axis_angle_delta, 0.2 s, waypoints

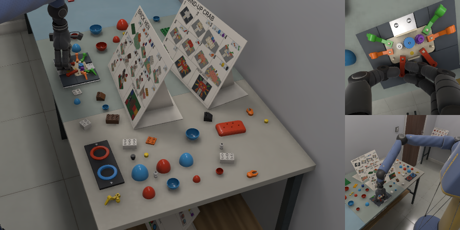R 735 183 817, 0 1 -100, -74 -68 0, 9, tips 0 -17 158, 15 14 159, -15 14 160. Base. Camera -178 -1279 1999, 55 51 -66, 69 -73 1

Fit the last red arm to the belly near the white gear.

position: 0.0 0.0 0.0; gripper: 0.6; thumb: 0.0 0.1 0.0; index: 0.0 -0.1 -0.1; middle: 0.0 -0.1 0.0
base: 0.0 0.0 0.0
